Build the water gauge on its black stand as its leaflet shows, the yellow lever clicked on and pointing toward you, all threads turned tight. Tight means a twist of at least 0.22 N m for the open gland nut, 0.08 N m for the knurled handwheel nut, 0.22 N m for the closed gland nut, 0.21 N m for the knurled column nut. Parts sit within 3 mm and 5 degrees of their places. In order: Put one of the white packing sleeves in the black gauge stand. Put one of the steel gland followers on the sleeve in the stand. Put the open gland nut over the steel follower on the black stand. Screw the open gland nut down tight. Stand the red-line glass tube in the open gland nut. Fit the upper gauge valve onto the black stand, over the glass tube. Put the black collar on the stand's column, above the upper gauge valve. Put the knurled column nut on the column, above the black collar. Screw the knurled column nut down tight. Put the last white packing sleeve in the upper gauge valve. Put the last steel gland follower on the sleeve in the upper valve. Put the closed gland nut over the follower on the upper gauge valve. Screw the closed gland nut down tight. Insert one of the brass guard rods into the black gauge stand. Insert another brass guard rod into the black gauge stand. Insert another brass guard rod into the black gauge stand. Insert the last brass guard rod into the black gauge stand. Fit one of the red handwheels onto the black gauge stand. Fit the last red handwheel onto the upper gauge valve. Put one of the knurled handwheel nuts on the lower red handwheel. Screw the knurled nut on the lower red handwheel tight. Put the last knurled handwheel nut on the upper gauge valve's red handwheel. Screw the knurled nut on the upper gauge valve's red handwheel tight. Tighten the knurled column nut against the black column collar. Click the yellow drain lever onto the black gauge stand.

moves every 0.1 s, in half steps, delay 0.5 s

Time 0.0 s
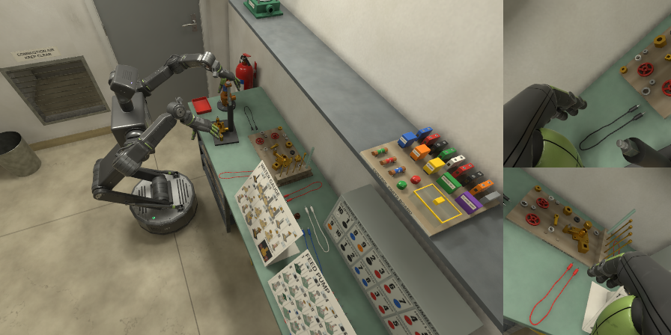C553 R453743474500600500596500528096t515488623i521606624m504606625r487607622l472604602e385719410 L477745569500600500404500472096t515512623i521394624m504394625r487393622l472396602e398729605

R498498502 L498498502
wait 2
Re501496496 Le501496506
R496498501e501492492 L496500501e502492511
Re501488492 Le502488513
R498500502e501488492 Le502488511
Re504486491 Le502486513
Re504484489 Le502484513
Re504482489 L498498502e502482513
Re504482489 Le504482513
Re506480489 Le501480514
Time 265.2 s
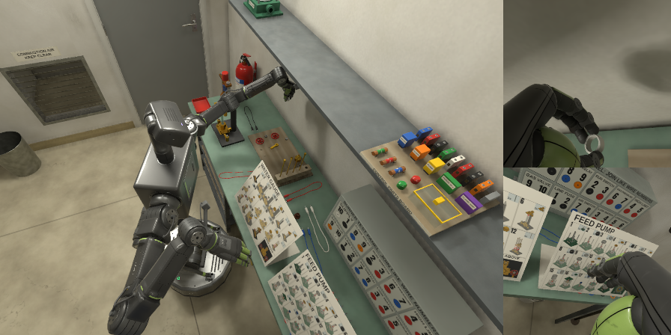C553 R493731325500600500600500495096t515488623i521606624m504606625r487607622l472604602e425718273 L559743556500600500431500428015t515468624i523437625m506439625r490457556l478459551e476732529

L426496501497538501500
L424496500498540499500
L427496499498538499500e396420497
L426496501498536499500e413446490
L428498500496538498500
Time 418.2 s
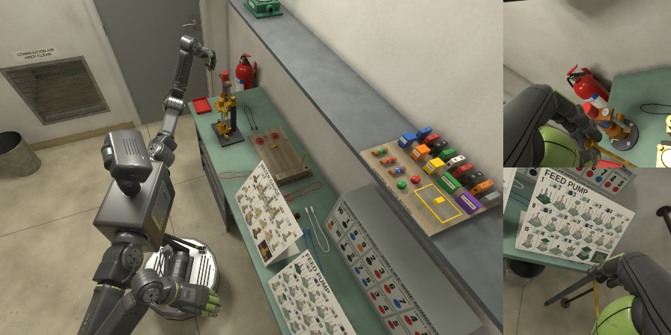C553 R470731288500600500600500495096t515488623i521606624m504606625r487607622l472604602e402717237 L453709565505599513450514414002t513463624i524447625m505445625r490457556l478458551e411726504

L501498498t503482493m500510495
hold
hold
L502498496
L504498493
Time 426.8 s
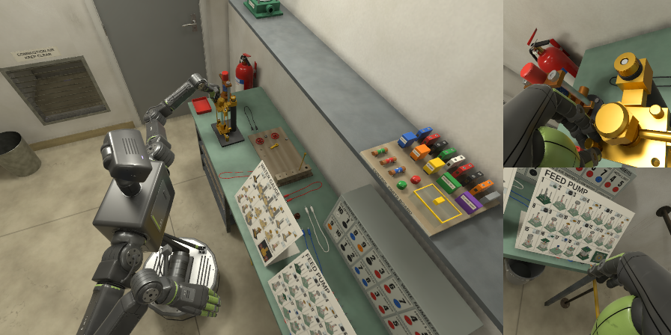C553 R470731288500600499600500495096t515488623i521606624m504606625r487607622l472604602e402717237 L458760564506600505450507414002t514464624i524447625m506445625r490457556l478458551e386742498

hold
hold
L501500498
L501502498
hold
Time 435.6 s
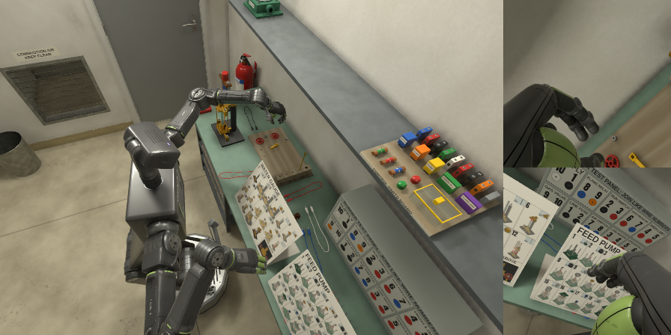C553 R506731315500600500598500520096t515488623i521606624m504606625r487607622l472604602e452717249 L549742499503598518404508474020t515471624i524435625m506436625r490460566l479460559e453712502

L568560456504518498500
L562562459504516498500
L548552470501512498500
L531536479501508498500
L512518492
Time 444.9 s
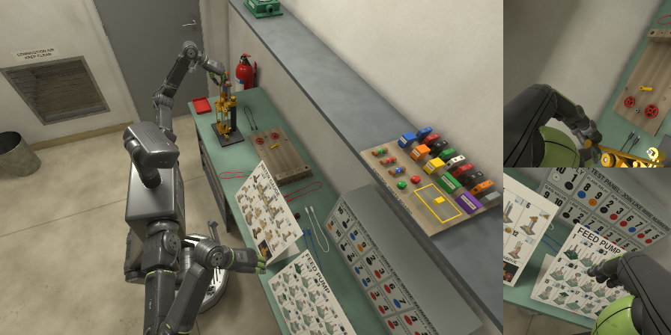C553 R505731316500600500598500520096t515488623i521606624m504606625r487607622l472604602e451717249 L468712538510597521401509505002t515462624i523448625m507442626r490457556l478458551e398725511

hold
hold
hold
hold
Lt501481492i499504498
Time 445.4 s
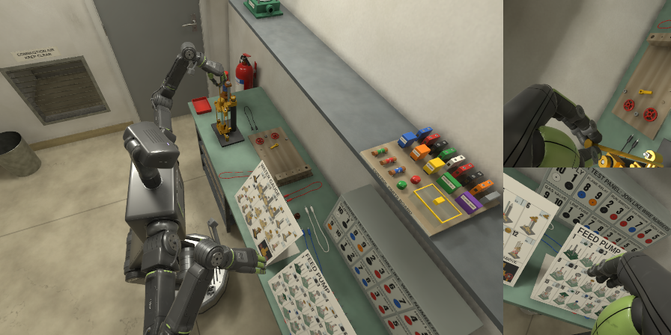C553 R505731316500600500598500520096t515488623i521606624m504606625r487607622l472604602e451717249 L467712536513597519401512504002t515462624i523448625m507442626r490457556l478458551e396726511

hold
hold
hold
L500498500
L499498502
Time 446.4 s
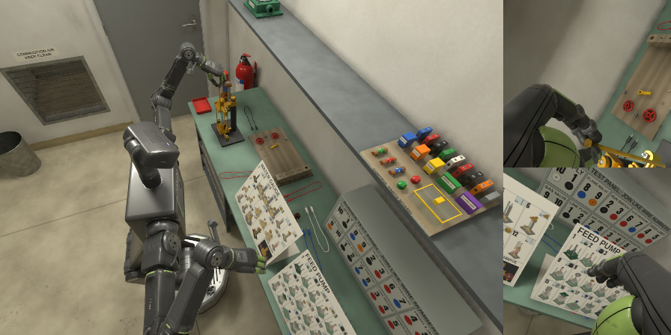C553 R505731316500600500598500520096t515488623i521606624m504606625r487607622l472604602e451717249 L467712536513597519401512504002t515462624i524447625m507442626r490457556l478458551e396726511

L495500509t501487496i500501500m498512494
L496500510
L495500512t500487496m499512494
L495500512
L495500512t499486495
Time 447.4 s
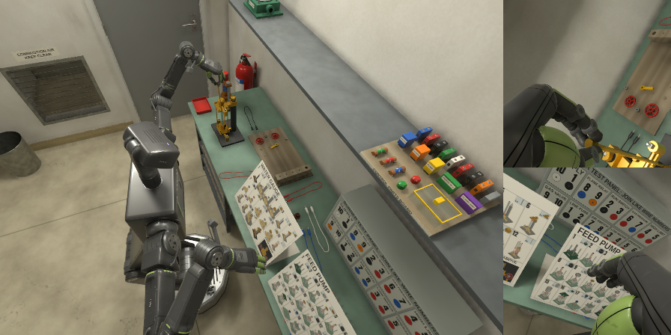C553 R505731316500600500598500520096t515488623i521606624m504606625r487607622l472604602e451717249 L465714542513597519401512504003t516463625i524446625m506443625r490457556l478458551e396726511

L498498506
L499498504i499504499
L499498502
L499498502t498484494m500513494
Lt498483494
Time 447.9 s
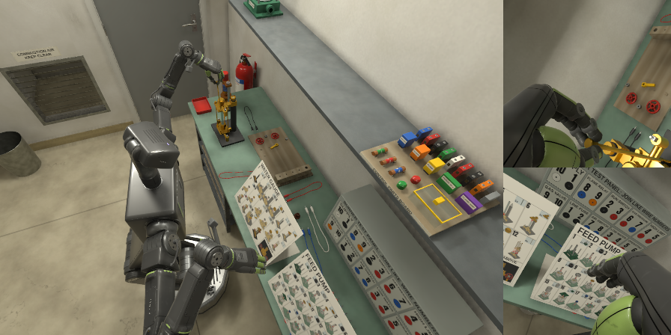C553 R505731316500600500598500520096t515488623i521606624m504606625r487607622l472604602e451717249 L463714545513597519401512504002t516462624i524446625m506443625r490457556l478458551e396726511

Lm501513493
Li499504498
hold
hold
hold
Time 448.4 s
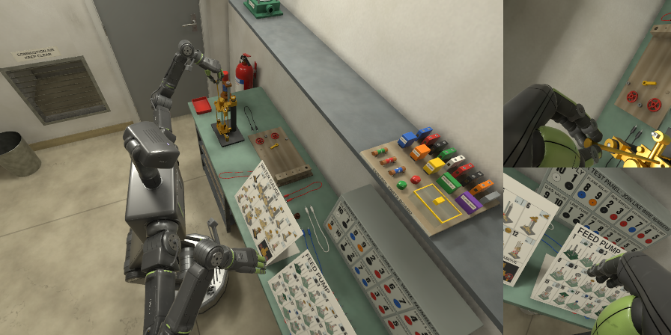C553 R505731316500600500598500520096t515488623i521606624m504606625r487607622l472604602e451717249 L463715547513597519401512504001t516462624i524447625m504443625r490457556l478458551e396726511

L500498497t498482493i498503500
L498498499
hold
hold
L498498499
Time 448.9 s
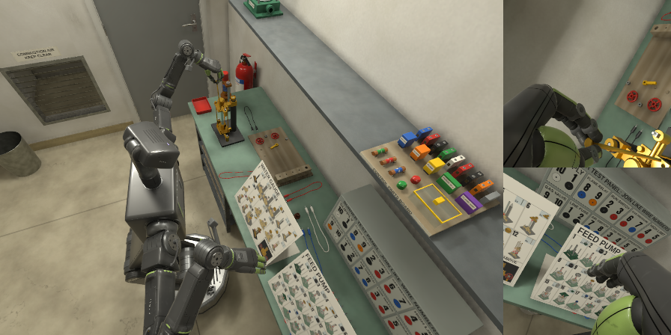C553 R505731316500600500598500520096t515488623i521606624m504606625r487607622l472604602e451717249 L463715547513597519401512504002t516462624i524448624m507442626r490457556l478458551e396726511

L498500499
L500502497
L500504497t500485494i500500499m498514493
Lt499488496i500499500m498512494
Lt500488496
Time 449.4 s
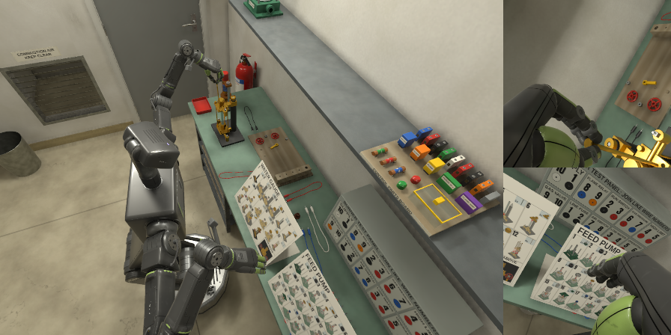C553 R505731316500600500598500520096t515488623i521606624m504606625r487607622l472604602e451717249 L463715547513597519401512504002t514462624i523448625m507441626r490457556l478458551e396726511

L501502498m500513494
hold
L500500500t500486495i500501499m500514493
L500500500500500500500t500483494i499503499m499515493
L500500500t500482493m499516492
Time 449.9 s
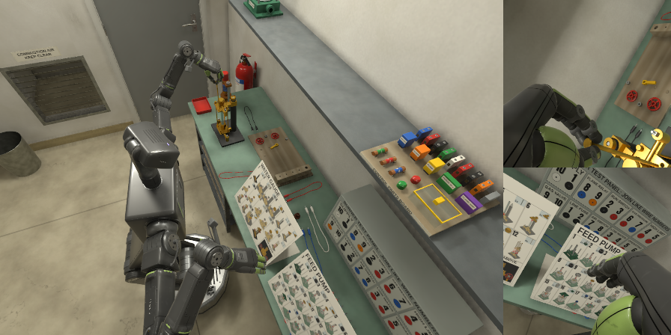C553 R505731316500600500598500520096t515488623i521606624m504606625r487607622l472604602e451717249 L462715547513597519401512504002t514462624i524448625m505442626r490457556l478458551e395726511

hold
L498496499
hold
L501494498
hold
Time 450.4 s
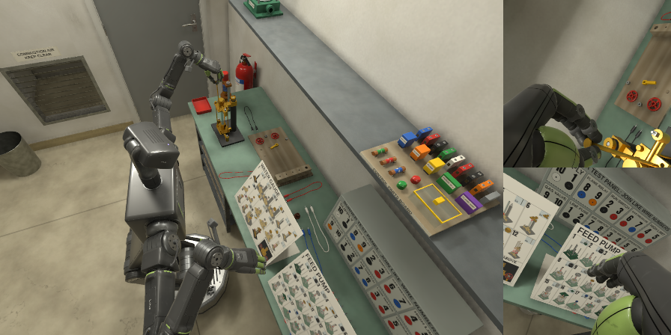C553 R505731316500600500598500520096t515488623i521606624m504606625r487607622l472604602e451717249 L462716547513597519401512505001t514461624i523448625m505442625r490457556l478458551e395726511

L501494496
L501494493
L505494488
L505494485
L506494484
L507494482
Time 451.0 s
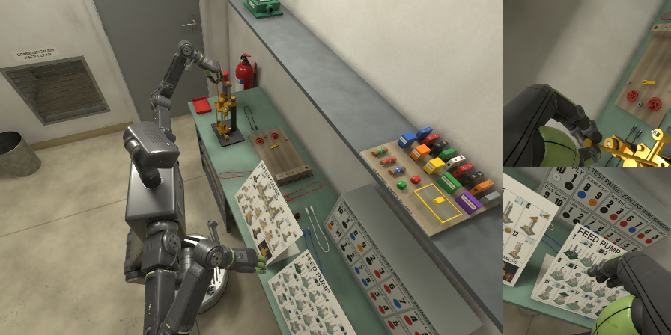C553 R505731316500600500598500520096t515488623i521606624m504606625r487607622l472604602e451717249 L462715547513597519401512504001t514461624i523448625m505442625r490457556l478458551e395726511

L507494480
L507494480
L507494480
L507494482
L506494487
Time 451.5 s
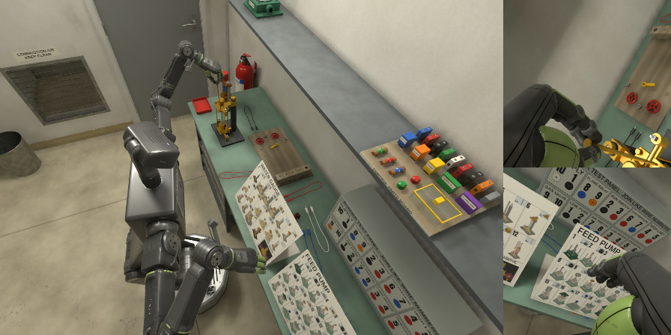C553 R505731316500600500598500520096t515488623i521606624m504606625r487607622l472604602e451717249 L464714544513597519401512504001t514461624i523448625m505442625r490457556l478458551e395726511

L504494490
hold
hold
hold
hold
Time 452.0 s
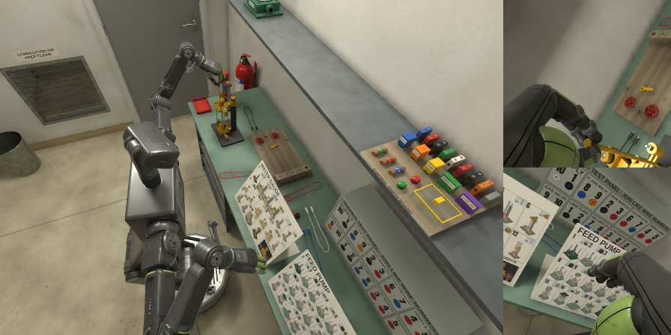C553 R505731316500600500598500520096t515488623i521606624m504606625r487607622l472604602e451717249 L466713540513597519401512504001t514461624i523448625m505442625r490457556l478458551e395726511

hold
hold
hold
L500498494
L501498493
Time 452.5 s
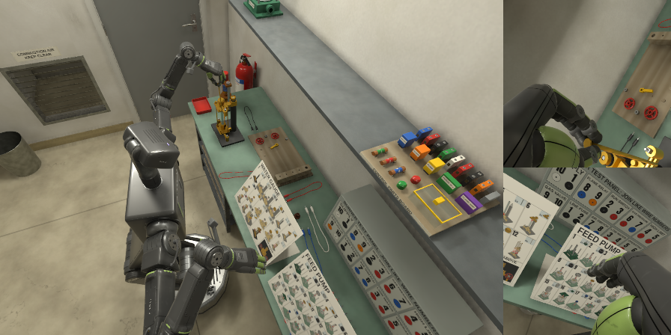C553 R505731316500600500598500520096t515488623i521606624m504606625r487607622l472604602e451717249 L466713539513597519401512505001t514461624i523448625m505442625r490457556l478458551e395726511

L501496490
L501496487
L501496487
L499496489
hold
hold
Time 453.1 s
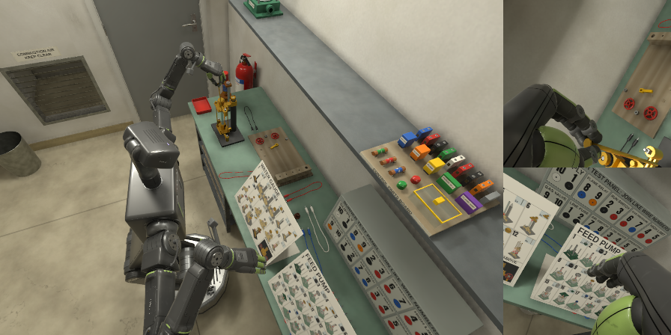C553 R505731316500600500598500520096t515488623i521606624m504606625r487607622l472604602e451717249 L466713538513597519401512504001t514461624i523448625m505442625r490457556l478458551e395726511

hold
hold
hold
L498496499
L494496500
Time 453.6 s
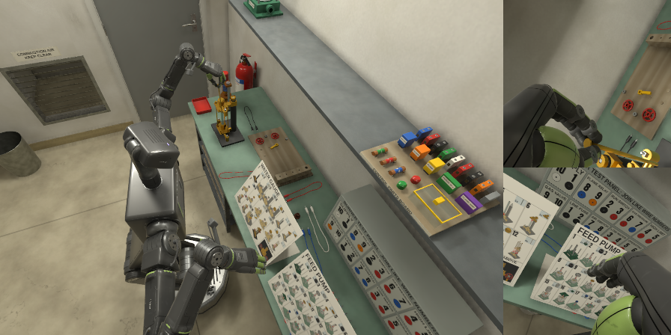C553 R505731316500600500598500520096t515488623i521606624m504606625r487607622l472604602e451717249 L466713536513597519401512505001t514461624i523448625m505442625r490457556l478458551e395726510

L490496502
L488496505
L485496505
L485496505
L488496505e503504500
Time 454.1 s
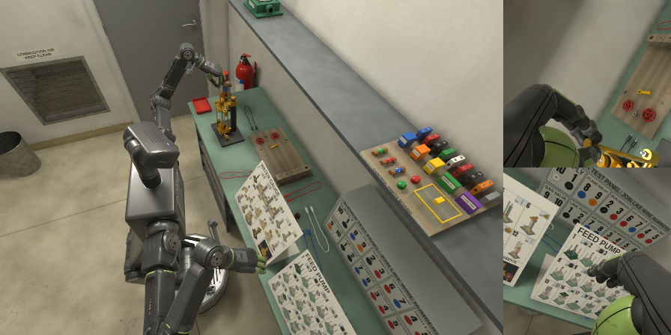C553 R505731316500600500598500520096t515488623i521606624m504606625r487607622l472604602e451717249 L466712536513597519401512505001t514461624i523448625m505442625r490457556l478458551e395726510

Re503502500 L490496505e504506501
L494496500
hold
hold
hold
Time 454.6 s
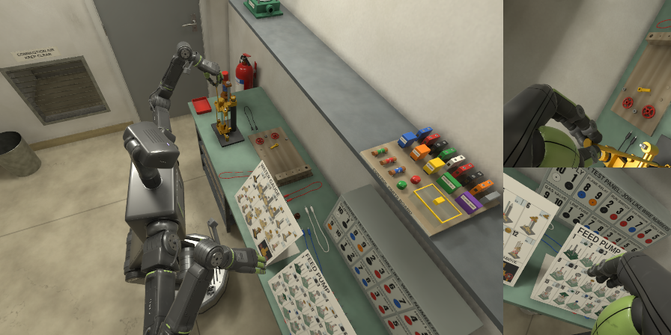C553 R505731316500600500598500520096t515488623i521606624m504606625r487607622l472604602e451717249 L462712538513597519401512505001t514461624i523448625m505442625r490457556l478458551e394727510

hold
L501496496
L502496494
L506496490
L507496485
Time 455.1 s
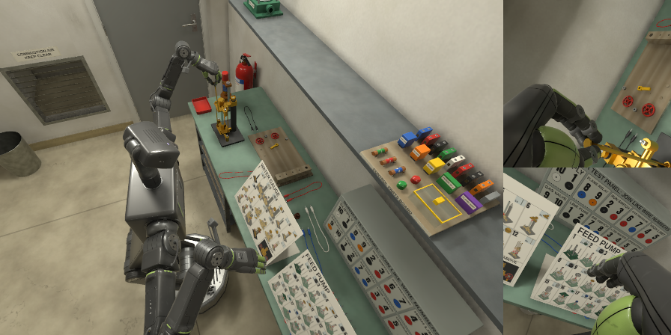C553 R505731316500600500598500520096t515488623i521606624m504606625r487607622l472604602e452717249 L461712539513597519401512504001t514461624i523448625m505442625r490457556l478458551e394727510

L507496482
L507496482
L507496482
L507494482
L507494485
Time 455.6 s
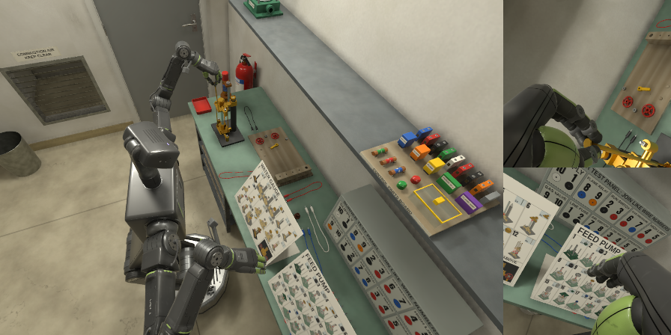C553 R505731316500600500598500520096t515488623i521606624m504606625r487607622l472604602e452717249 L462712537513597519401512504001t514461624i523448625m505442625r490457556l478458551e395727510

L506496490
L502498494
hold
L500498497
hold
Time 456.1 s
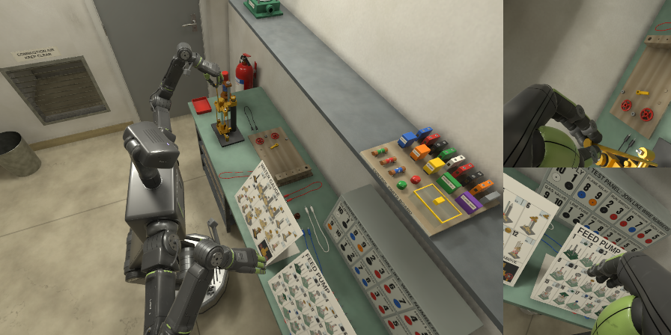C553 R505731316500600500598500520096t515488623i521606624m504606625r487607622l472604602e452717249 L464711533513597519401512504001t514461624i523448625m505442625r490457556l478458551e395727511

hold
L500498500
L497498503
L496500505499500502500
L495500509
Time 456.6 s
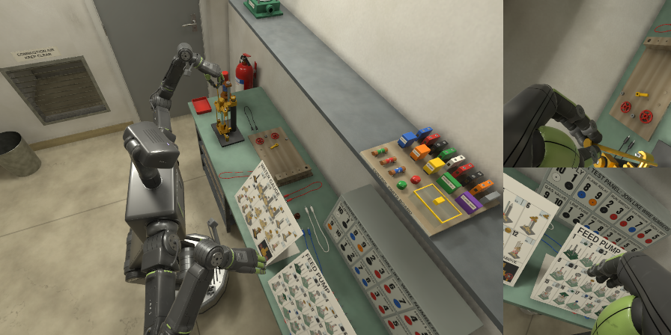C553 R505731316500600500598500520096t515488623i521606624m504606625r487607622l472604602e452717249 L464711532513597519401512505001t514461624i523448625m505442625r490457556l478458551e395727511

L495500512497500500500
L493502515496500502500
L493502515
L493502515499500502500
L491502516497500503500
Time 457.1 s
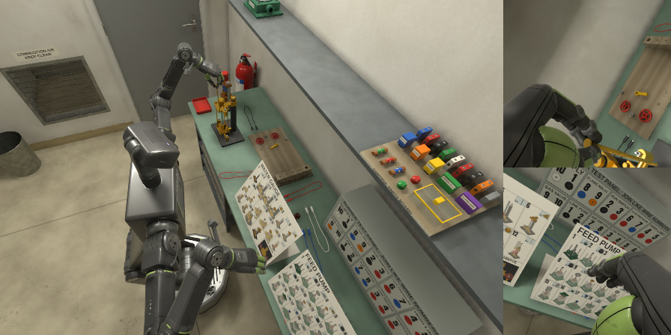C553 R505731316500600500598500520096t515488623i521606624m504606625r487607622l472604602e452717249 L464711534512598518401512505001t514461624i523448625m505442625r490457556l478458551e395727511

L491500516497500503500
L494500513497500503500
L494500510t499483493i499504498
L496500507499500502500
L498500506
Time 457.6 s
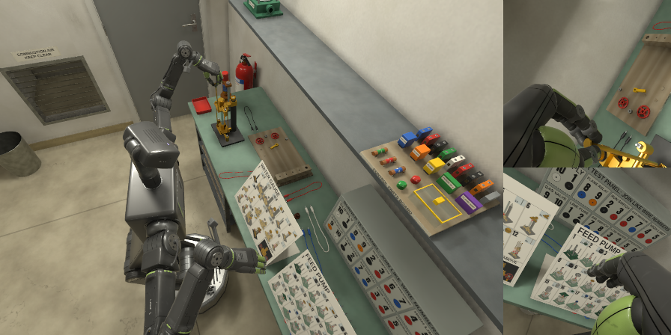C553 R505731316500600500598500520096t515488623i521606624m504606625r487607622l472604602e452717249 L461713538510598515401510504001t514461624i523448625m505442625r490457556l478458551e396726511

L499498502
Lt499482493i499502499
hold
hold
hold
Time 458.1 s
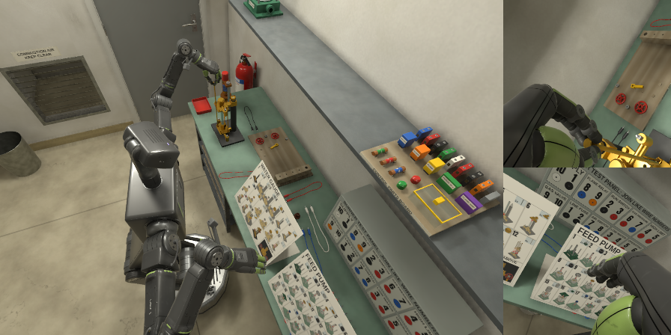C553 R505731316500600500598500520096t515488623i521606624m504606625r487607622l472604602e452717249 L460713542509599513400508504001t514462624i523448624m506442625r490457556l478458551e396726511

L503498497
L505496494
L511496491
L515496489
L519496487
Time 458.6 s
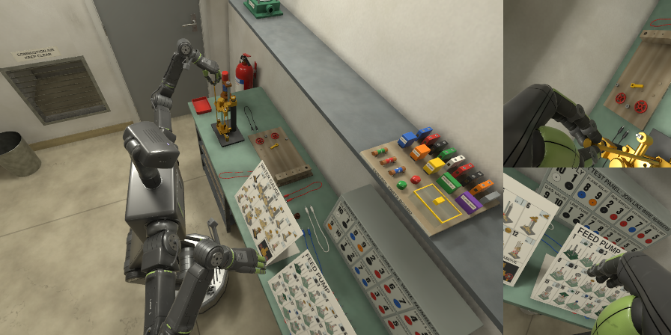C553 R505731316500600500598500520096t515488623i521606624m504606625r487607622l472604602e452717249 L460713542509599513400508504002t514462624i523448624m506442625r490457556l478458551e396726511

L519494487
L516494490
L512496492
hold
hold
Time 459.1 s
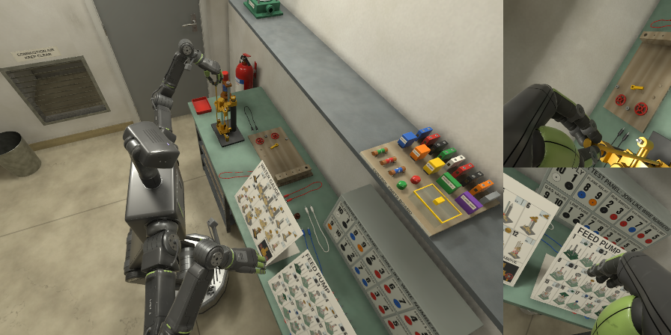C553 R505731316500600500598500520096t515488623i521606624m504606625r487607622l472604602e452717249 L463713540509599513400508504002t514462624i523448624m506442625r490457556l478458551e397725511

L500496497
hold
hold
hold
L498496496
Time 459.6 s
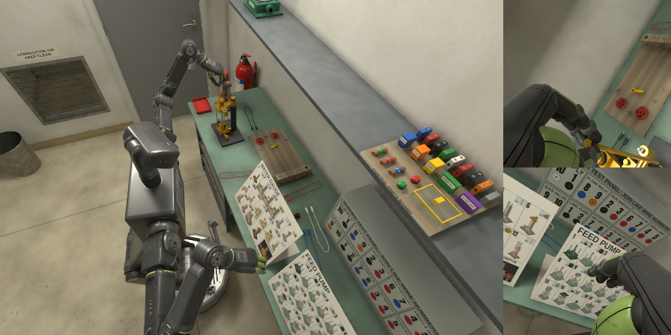C553 R505731316500600500598500520096t515488623i521606624m504606625r487607622l472604602e452717249 L466713538509599513400508504002t514462624i523448624m506442625r490457556l478458551e398724511

L497496495
L497496492
L498494490
L498494490
L498496493
L498498496
hold
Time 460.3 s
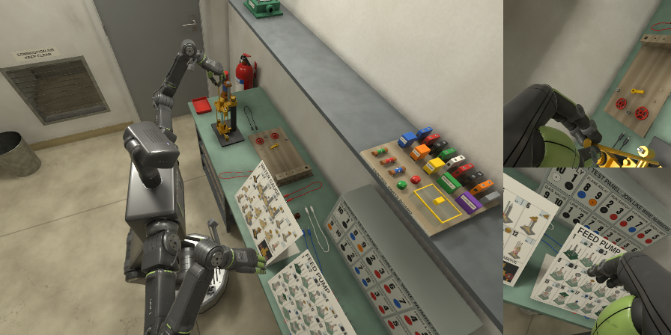C553 R505731316500600500598500520096t515488623i521606624m504606625r487607622l472604602e452717249 L465712538509599513400508504002t514462624i523448624m506442625r490457556l478458551e398724511

hold
hold
L500496497
hold
hold
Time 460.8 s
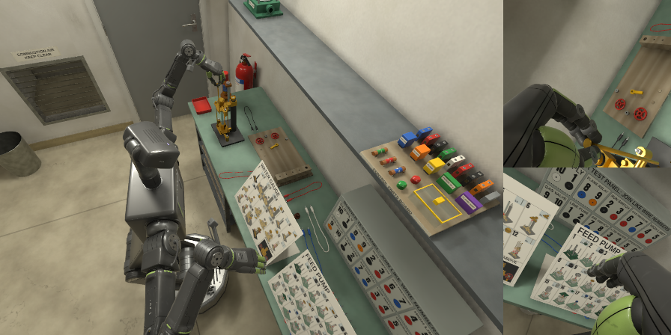C553 R505731316500600500598500520096t515488623i521606624m504606625r487607622l472604602e452717249 L465712537509599513400508504002t514462624i523448624m506442625r490457556l478458551e398725511

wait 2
L500498500
L499500502
L500500503
L499500504
L498498506
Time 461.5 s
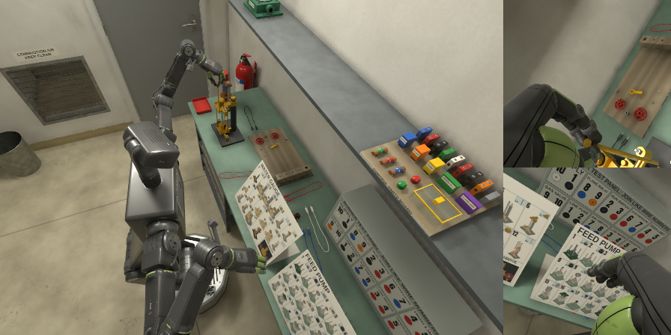C553 R505731316500600500598500520096t515488623i521606624m504606625r487607622l472604602e452717249 L465712536509599513400508504002t514462624i523448624m506442625r490457556l478458551e398724511

L496500507
L498500509
L498500509
L499500510
L498500511
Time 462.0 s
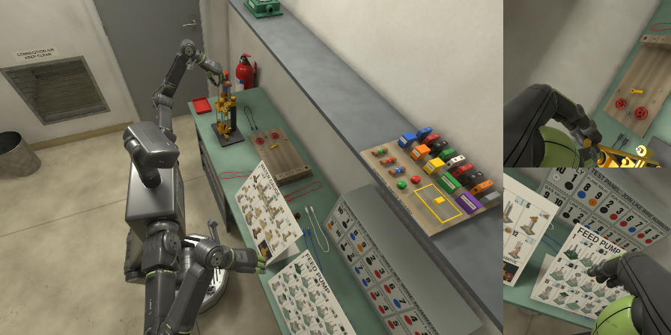C553 R505731316500600500598500520096t515488623i521606624m504606625r487607622l472604602e452717249 L465712538509599513400508504002t514462624i523448624m506442625r490457556l478458551e398724511

L498500511
L496502510
L496502510
L498500511
L498500511
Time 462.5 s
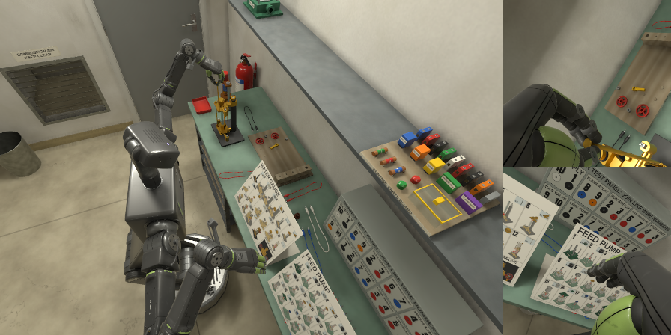C553 R505731316500600500598500520096t515488623i521606624m504606625r487607622l472604602e452717249 L464713541509599513400508504002t514462624i523448624m506442625r490457556l478458551e398724511

L496500510
L498500509
L499500507
L499500507
L498498506
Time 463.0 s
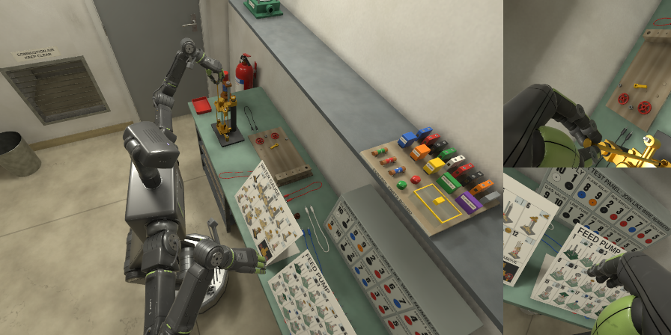C553 R505731316500600500598500520096t515488623i521606624m504606625r487607622l472604602e452717249 L463714545509599513400508504002t514462624i523448624m506442625r490457556l478458551e399724511

L499498504
L499498502
L499498502
hold
hold
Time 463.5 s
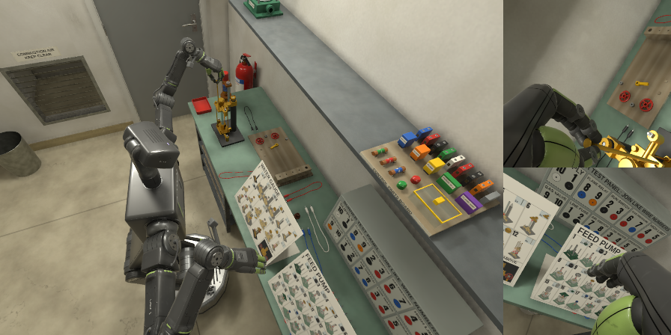C553 R505731316500600500598500520096t515488623i521606624m504606625r487607622l472604602e452717249 L463714548509599513400508504002t514462624i523448624m506442625r490457556l478458551e399724512

hold
hold
hold
L501498496
L503498497
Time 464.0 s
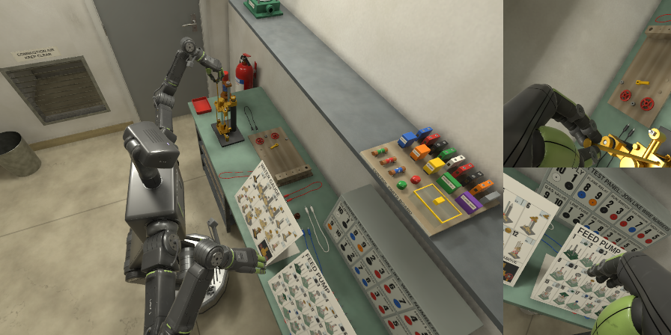C553 R505731316500600500598500520096t515488623i521606624m504606625r487607622l472604602e452717249 L463715549509599513400508504002t514462624i523448624m506442625r490457556l478458551e399723512

hold
hold
L500500497
L500502497i500502500m500516491
L500504497
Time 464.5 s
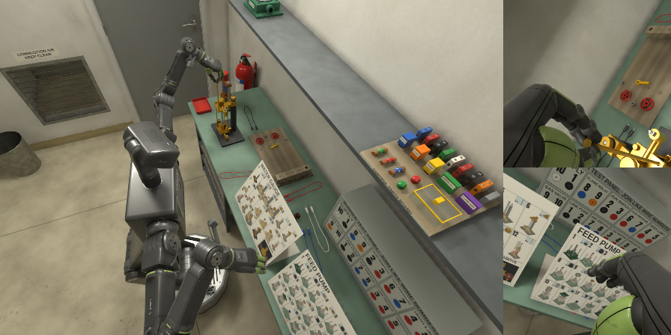C553 R505731316500600500598500520096t515488623i521606624m504606625r487607622l472604602e452717249 L463715548509599513400508504002t514462624i523448624m506442625r490457556l478458551e399724512

L500504497
Lt500481493i499500500m496516492
Lt501484494i500498500m496514493
Lt502487495i500497500m497513494
Li500499500m499514493
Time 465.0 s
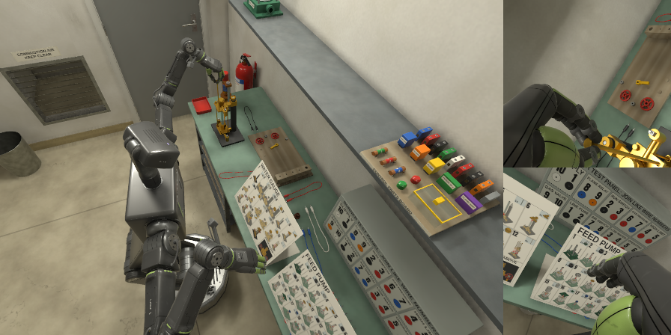C553 R505731316500600500598500520096t515488623i521606624m504606625r487607622l472604602e452717249 L463716549509599513400508504002t514462624i524449625m509441625r490457556l478458551e399724511

hold
L500502497t500487495i499501500
L500506497i499502499
L500504497t499486495i499503499
hold
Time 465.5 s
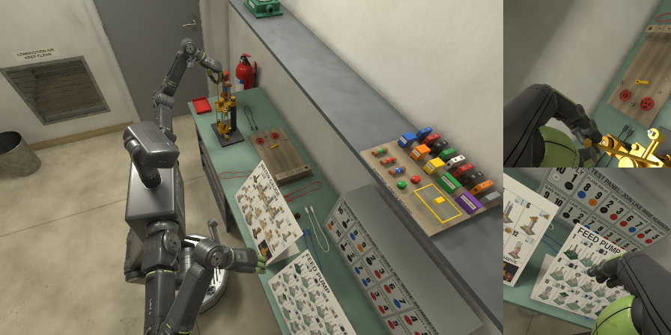C553 R505731316500600500598500520096t515488623i521606624m504606625r487607622l472604602e452717249 L463716549509599513400508504002t514462624i524447625m507441625r490457556l478458551e398724511

Lt499485495i499503499m501513493
Li499504499
Lt499484494m500514493
L500498497m499513493
L503506497t499482493i499502499
